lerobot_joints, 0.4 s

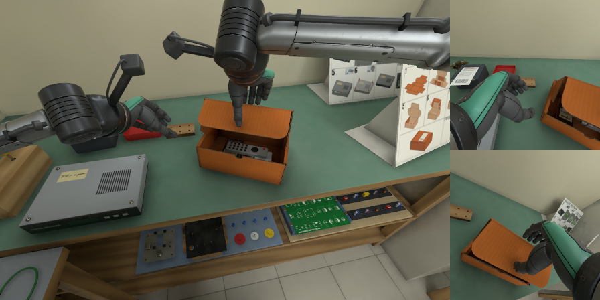R joints 114 20 -92 101 60 -90 91, 543 19 198, 12 -2 -99, 98 -17 12, 61, tips 15 8 124, 21 84 125, 4 84 126, -13 85 122, -28 87 109. L joints 63 75 -52 135 41 -67 110, 518 198 156, 37 -49 -79, -82 -57 -4, 44, tips 15 -17 125, 21 -76 125, 4 -76 125, -13 -77 122, -28 -79 110. Torso joints 207. Base. Head 7 34. Camera 161 11 439, 71 10 -70, 12 -99 -2
{"right_j1.pos": 114.1, "right_j2.pos": 20.1, "right_j3.pos": -92.3, "right_j4.pos": 101.1, "right_j5.pos": 59.7, "right_j6.pos": -90.4, "right_j7.pos": 90.6, "right_grip.pos": 64, "right_thumb_x.pos": 15.0, "right_thumb_y.pos": 7.9, "right_thumb_z.pos": 124.1, "right_index_x.pos": 21.0, "right_index_y.pos": 83.8, "right_index_z.pos": 125.2, "right_middle_x.pos": 3.8, "right_middle_y.pos": 84.0, "right_middle_z.pos": 125.8, "right_ring_x.pos": -12.7, "right_ring_y.pos": 84.8, "right_ring_z.pos": 121.8, "right_little_x.pos": -27.8, "right_little_y.pos": 86.9, "right_little_z.pos": 109.4, "left_j1.pos": 62.9, "left_j2.pos": 75.1, "left_j3.pos": -52.4, "left_j4.pos": 134.6, "left_j5.pos": 41.3, "left_j6.pos": -66.5, "left_j7.pos": 109.7, "left_grip.pos": 46, "left_thumb_x.pos": 15.0, "left_thumb_y.pos": -17.0, "left_thumb_z.pos": 124.6, "left_index_x.pos": 20.9, "left_index_y.pos": -75.9, "left_index_z.pos": 125.3, "left_middle_x.pos": 3.8, "left_middle_y.pos": -75.8, "left_middle_z.pos": 125.2, "left_ring_x.pos": -12.9, "left_ring_y.pos": -76.9, "left_ring_z.pos": 121.9, "left_little_x.pos": -27.8, "left_little_y.pos": -78.9, "left_little_z.pos": 109.5, "t1.pos": 206.9, "forward.pos": 0.0, "left.pos": 0.0, "turn_left.pos": 0.0, "pan.pos": 6.8, "tilt.pos": 34.5}

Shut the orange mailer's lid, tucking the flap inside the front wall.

{"right_j1.pos": 111.2, "right_j2.pos": 19.3, "right_j3.pos": -100.4, "right_j4.pos": 107.6, "right_j5.pos": 42.3, "right_j6.pos": -90.6, "right_j7.pos": 101.7, "right_grip.pos": 62, "right_thumb_x.pos": 14.9, "right_thumb_y.pos": 10.3, "right_thumb_z.pos": 125.0, "right_index_x.pos": 20.8, "right_index_y.pos": 84.2, "right_index_z.pos": 125.3, "right_middle_x.pos": 3.8, "right_middle_y.pos": 85.0, "right_middle_z.pos": 124.8, "right_ring_x.pos": -12.9, "right_ring_y.pos": 84.9, "right_ring_z.pos": 121.8, "right_little_x.pos": -28.0, "right_little_y.pos": 86.1, "right_little_z.pos": 109.3, "left_j1.pos": 62.8, "left_j2.pos": 91.9, "left_j3.pos": -50.0, "left_j4.pos": 135.0, "left_j5.pos": 42.4, "left_j6.pos": -59.9, "left_j7.pos": 94.1, "left_grip.pos": 46, "left_thumb_x.pos": 15.7, "left_thumb_y.pos": -16.3, "left_thumb_z.pos": 124.6, "left_index_x.pos": 21.5, "left_index_y.pos": -76.3, "left_index_z.pos": 125.3, "left_middle_x.pos": 3.8, "left_middle_y.pos": -75.8, "left_middle_z.pos": 125.2, "left_ring_x.pos": -12.9, "left_ring_y.pos": -76.9, "left_ring_z.pos": 121.8, "left_little_x.pos": -27.9, "left_little_y.pos": -79.1, "left_little_z.pos": 109.5, "t1.pos": 206.3, "forward.pos": 0.0, "left.pos": 0.0, "turn_left.pos": 0.0, "pan.pos": 6.8, "tilt.pos": 34.4}
